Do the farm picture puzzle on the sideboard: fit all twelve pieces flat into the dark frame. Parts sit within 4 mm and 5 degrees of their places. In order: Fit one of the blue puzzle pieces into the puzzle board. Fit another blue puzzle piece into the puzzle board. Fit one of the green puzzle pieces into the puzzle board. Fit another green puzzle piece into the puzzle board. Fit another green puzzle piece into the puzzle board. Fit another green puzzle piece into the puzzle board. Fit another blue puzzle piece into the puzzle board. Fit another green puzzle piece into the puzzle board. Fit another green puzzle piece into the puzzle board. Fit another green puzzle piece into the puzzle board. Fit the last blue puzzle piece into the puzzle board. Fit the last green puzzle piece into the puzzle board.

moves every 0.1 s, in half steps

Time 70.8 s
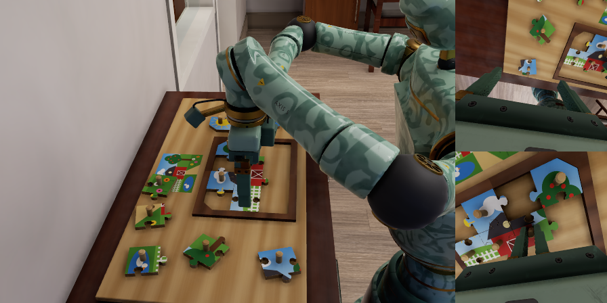C535 R505677492479598505527501596013e544617557 L503630411500600499513501599110e551593360

hold
hold
hold
R501498498
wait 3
R502498501500500500525
hold
hold
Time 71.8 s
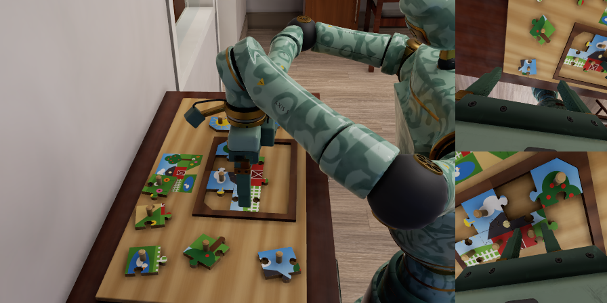C535 R505677492479598505527501596038e544617557 L503630411500600499513501599110e551593360

hold
R501488498
R503466500
R505448511500502500500
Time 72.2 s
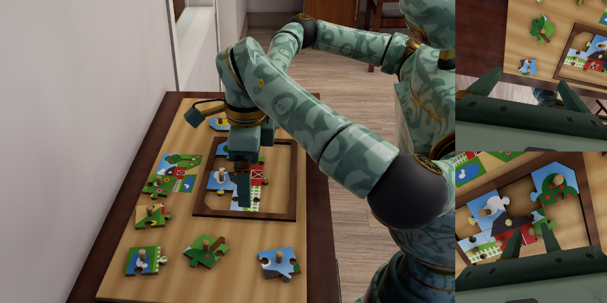C535 R506673492479598505527501596038e544615557 L502630411500600499513501599110e551593360

R507446528500506497500
R514458552498512493500
R521474580497518490500
R526488601497524488500
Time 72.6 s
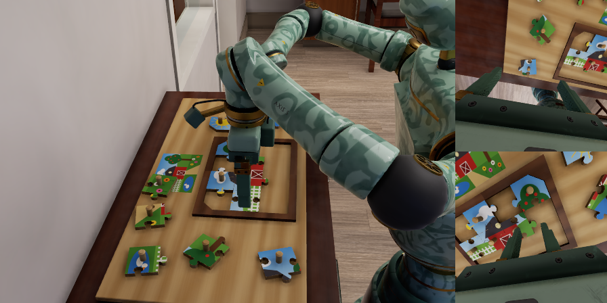C535 R509665505484599505537501593038e549610565 L503630411500600499513500599110e551593360

R527496609497526488500
R527500612494528488500
R527500612494528488500
R528506610494526488500
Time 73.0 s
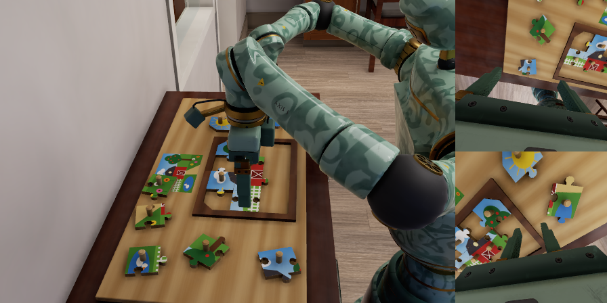C535 R514665529494600503555501584038e561612582 L503630411500600499513501599110e551593360

R526514606495526489500
R524522589497522490500
R519526566498516493500
R510522540498510496500
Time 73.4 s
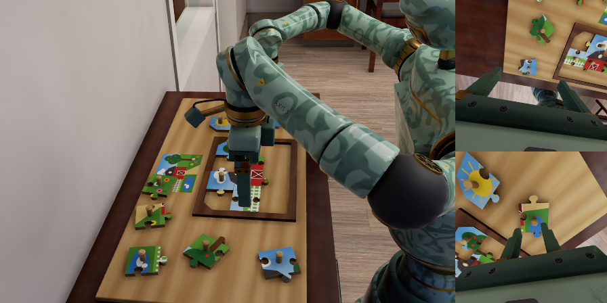C535 R519670546499600500566500575038e573616593 L503630411500600499513501599110e551593360

R505512516
hold
hold
hold
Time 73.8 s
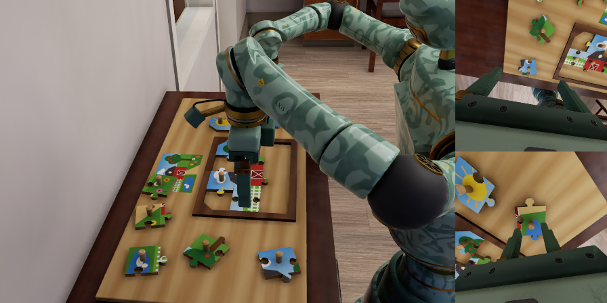C535 R519671547500600500567500574038e574617594 L503630411500600499513501599110e551593360

R500514500
R499528502
R499534502
R500530500
